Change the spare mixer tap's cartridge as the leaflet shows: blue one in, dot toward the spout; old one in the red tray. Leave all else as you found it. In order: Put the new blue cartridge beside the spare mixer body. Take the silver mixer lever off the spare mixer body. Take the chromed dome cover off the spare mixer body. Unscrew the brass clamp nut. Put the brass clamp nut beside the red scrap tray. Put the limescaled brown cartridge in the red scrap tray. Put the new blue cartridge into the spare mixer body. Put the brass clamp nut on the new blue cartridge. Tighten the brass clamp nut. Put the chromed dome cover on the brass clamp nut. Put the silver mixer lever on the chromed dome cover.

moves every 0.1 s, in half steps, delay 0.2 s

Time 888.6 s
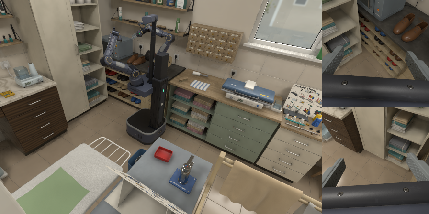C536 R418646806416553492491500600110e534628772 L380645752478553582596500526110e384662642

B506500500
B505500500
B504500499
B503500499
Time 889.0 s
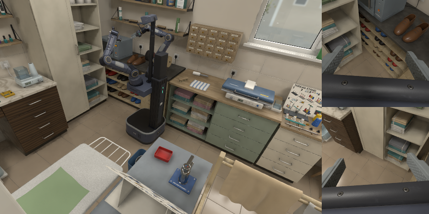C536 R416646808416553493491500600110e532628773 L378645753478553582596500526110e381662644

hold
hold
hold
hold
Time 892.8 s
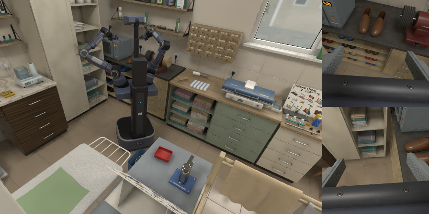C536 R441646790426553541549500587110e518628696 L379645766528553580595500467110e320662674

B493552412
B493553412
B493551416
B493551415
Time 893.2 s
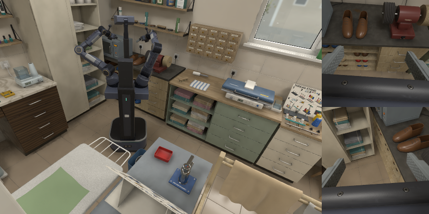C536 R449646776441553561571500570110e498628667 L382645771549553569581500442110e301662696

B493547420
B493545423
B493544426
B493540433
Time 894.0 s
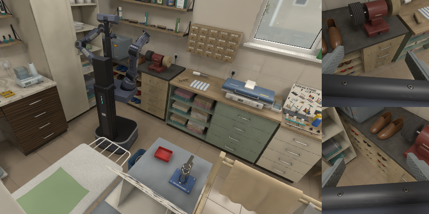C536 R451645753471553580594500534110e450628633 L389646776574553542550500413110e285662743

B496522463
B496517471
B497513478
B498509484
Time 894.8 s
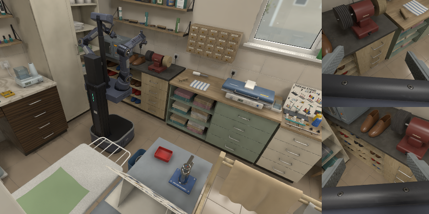C536 R450646744485553583598500518110e427628625 L392646777580553530535500406110e284662763

B485497500
B480496500
B475495500
B471495500
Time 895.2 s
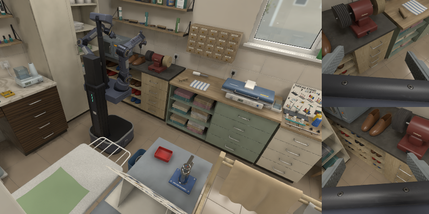C536 R449646740485553583598500518110e426628622 L391646773580553530535500406110e283662760

B466494500
B461493500
B456492500
B453492500
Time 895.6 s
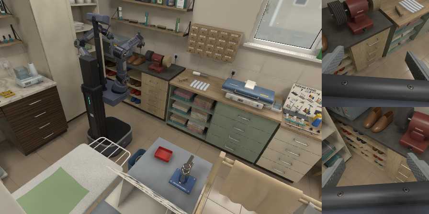C536 R445646730484553583598500518110e422628611 L387646763580553530535500406110e279662749

B448491501
B445490501
B441489500
B438489500
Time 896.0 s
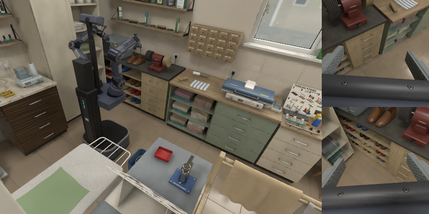C536 R438646709484553583598500519110e416628592 L380646741579553530536500407110e272662730

B436488500
B433488500
B429487500
B427487500
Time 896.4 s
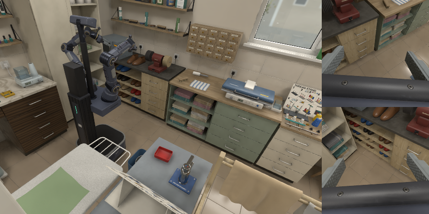C536 R429646684484553583598500519110e408628568 L371646717579553530536500407110e264662706

B425487501
B426487501
B424486500
B422486500
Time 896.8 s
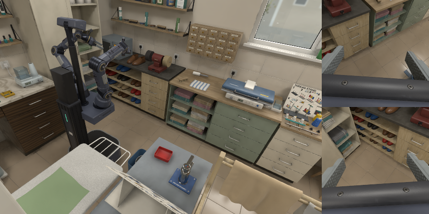C536 R419645655484553583598500519110e398628540 L361645687579553530536500407110e254662677

B421486500
B422486500
B421486500
B422486501
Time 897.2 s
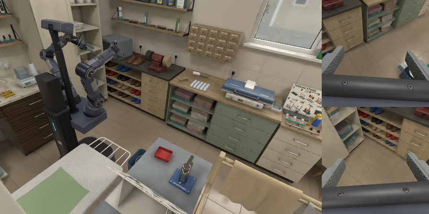C536 R409646625484553583598500519110e387628510 L350645657579553530536500407110e244662647

B424486501
B425487500
B426487500
B428487500
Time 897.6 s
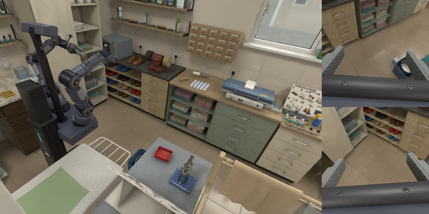C536 R398646594484553583598500519110e377628479 L340645626579553530536500407110e233662616

B430487500
B431488500
B434488501
B437489501
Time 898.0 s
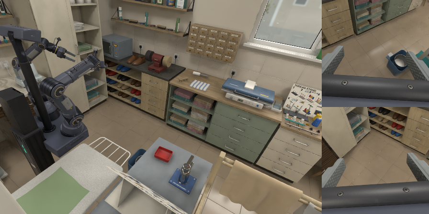C536 R388646565484553583598500519110e367628450 L330646598579553530536500407110e223662587

B439489500
B443490500
B448490500
B451491500
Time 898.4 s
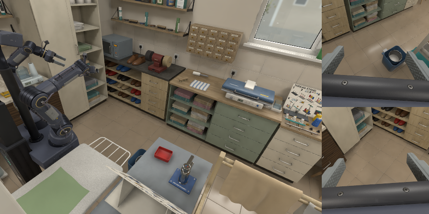C536 R379646540484553583598500519110e358628424 L321645573579553531536500407110e214662561

B455492500
B459493500
B463494500
B468494500
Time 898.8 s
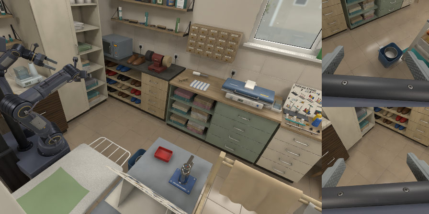C536 R373645521484553583598500519110e351628404 L315645553579553531536500407110e207662541

B472495500
B478496500
B482497500
B487497500
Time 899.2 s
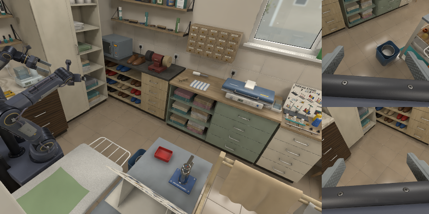C536 R369645510484553583598500519110e347628391 L311645542579553531536500407110e203662528

B492498500
hold
hold
R504500501
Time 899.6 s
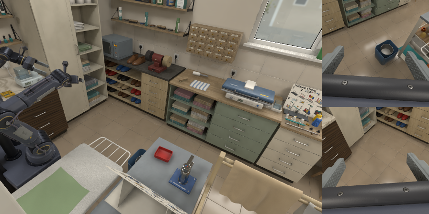C536 R367646504484553583598500519110e345628385 L309645536579553531536500407110e201662522

R525506507502500501500
R548512514
R559516518504500501500
R563516519504500501500
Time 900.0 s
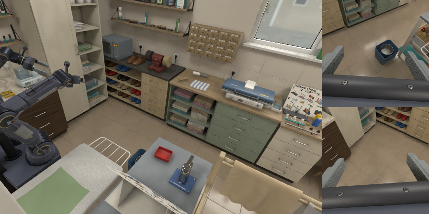C536 R370646505484552584598500519110e346628386 L309645537579553531536500407110e201662522

R573520520506500502500
R589524523506502502500
R600528522506504500500
R607530518508508500500
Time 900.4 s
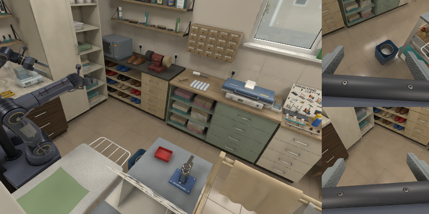C536 R385650510483550585598500519110e352626392 L309646537579553531536500407110e201662522

R612532511508510500500
R610532502508514500500
R611536492508518500500
R606538480508522500500
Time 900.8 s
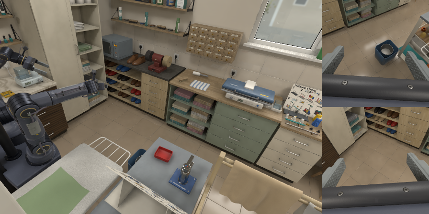C536 R407657513488545588599500514110e361624402 L309646537579553531536500407110e201662522

R603538462510528501500
R594538445510534501500
R583536427509540498500
R572536413507544498500
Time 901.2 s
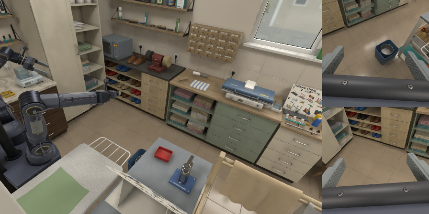C536 R429665508503540592600500497110e366625408 L309646537579553530536500407110e201662522

R557534400507546498500
R542530394507546498500
R530526388505548497500
R519524382505548497500
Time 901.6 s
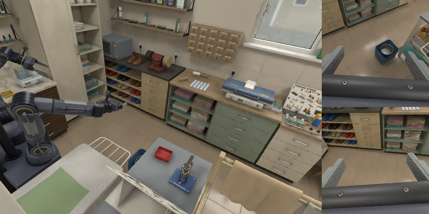C536 R443672490531534589594500467110e361624404 L309646537579553530536500407110e201662522

R508522383503546497500
R503520380502546499500
R497518378502546499500
R490516380502544499500e426510476
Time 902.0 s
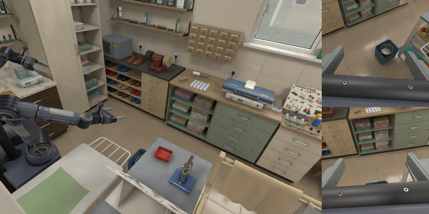C536 R446678466560531574578500437110e349624396 L309646537579553530536500407110e201662522

R486516381501544498500e424510488
R484516380501544498500
R480514379501542498500
R476512378501542498500
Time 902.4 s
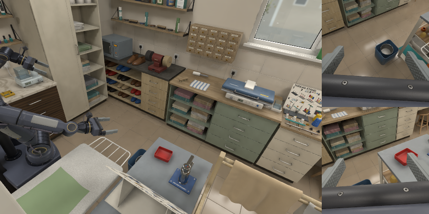C536 R444681441580529552554500416110e333626391 L309646537579553530536500407110e201662522

R473510381501542498500
R472510383501540498500
R469510380501540498500
R467510379501540498500
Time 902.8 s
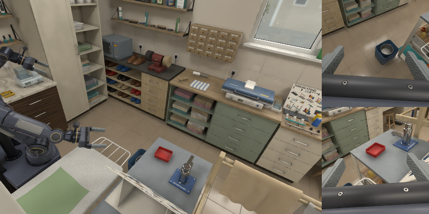C536 R438684416593527526527500404110e319627396 L309645537579553531536500407110e201662522

R465510381501542498500
R462508382501540498500
R465506393498536499500
R470506412498530499500
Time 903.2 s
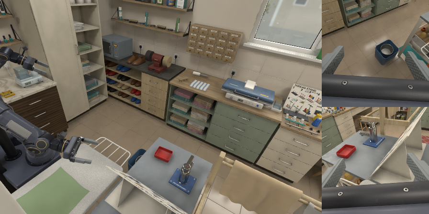C536 R432686395597526503503500400110e312626406 L309645537579553531536500407110e201662522

R474506425500526500500
R476506432501522498500
R476504434500520500500
R476504434500522500500
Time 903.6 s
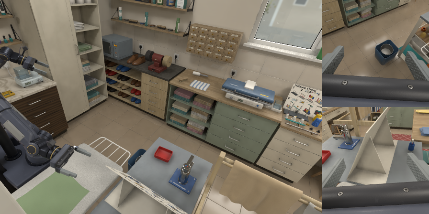C536 R425687375595525479479500402110e313625414 L309645537579553531536500407110e201662522

R475502436500522500500
R476504441500520500500
R486502462500512500500
hold
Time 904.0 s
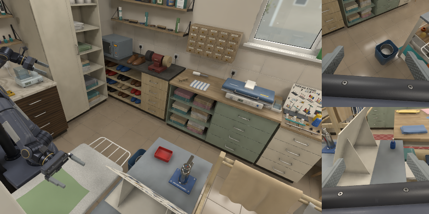C536 R420688363591525467466500406110e317623416 L309645537579553531536500407110e201662522

R501500496500502500500
hold
R500500500
R502502499500500500460
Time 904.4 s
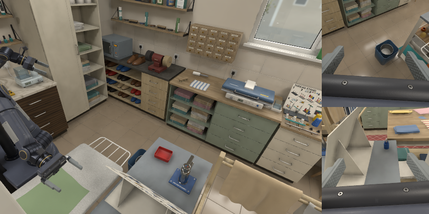C536 R418688358589525462461500408110e319623417 L309645537579553531536500407110e201662522

R519512487e532494483
R537526474501502504500e569488471
R560542462504502507500e611486464
R577552452505502510500
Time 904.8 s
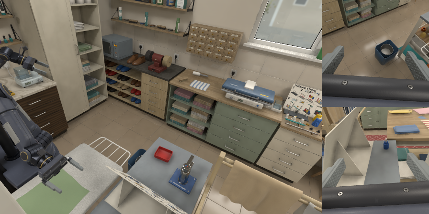C536 R420689357589525462461500408105e322622416 L309646537579553531536500407110e201662522

R586560444505502512500
R586558444505504512500
R586558444505504512500
R588560445505504510500
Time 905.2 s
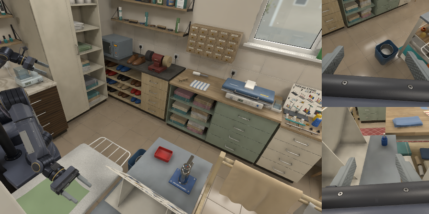C536 R436700347586533462459500409070e349621409 L309645537579553531536500407110e201662522

R588562443505504510500
R586560444505504510500
R584558444505504512500
R584558444505504512500
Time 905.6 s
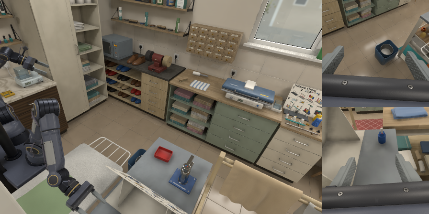C536 R454713335583541461457500410070e380631408 L309645537579553530536500407110e201662522

R584558442505504510500
R584558444505504510500
R584556444505504510500
R576550448505504510500
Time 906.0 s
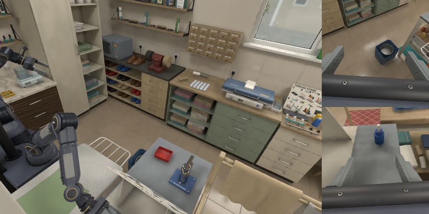C536 R472725324578549461455500410070e400646404 L309645537579553530536500407110e201662522

R559540457504504507500
R538526470501504504500
R520510483499502502500
hold
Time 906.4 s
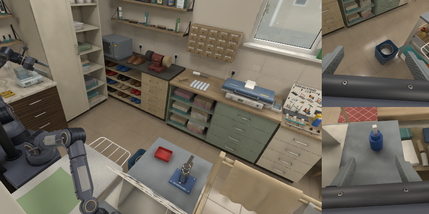C536 R486736315574555461454500411070e409662396 L309645536579553530536500407110e201662522

hold
R498496499
R501498498
R513506491
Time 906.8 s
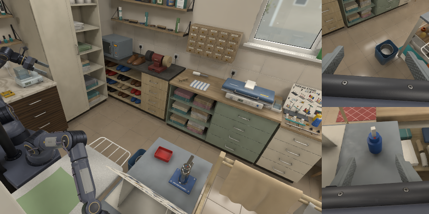C536 R488737313573556461453500412070e410665394 L309645537579553531536500407110e201662522

R528516483
R542526477
R549532475
R550530473
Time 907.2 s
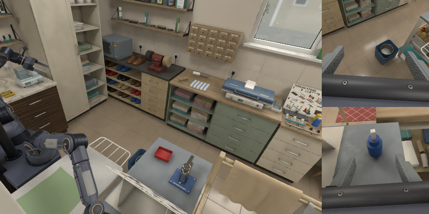C536 R492739311573556461453500412070e412668393 L309645537579553531536500407110e201662522

R547524475
R540518477
R532514483
R517506491
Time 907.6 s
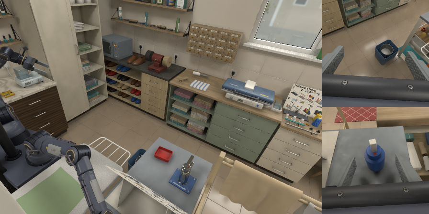C536 R501745306573556461453500412070e415683387 L309645537579553530536500407110e201662522

R505500497
hold
hold
hold
hold
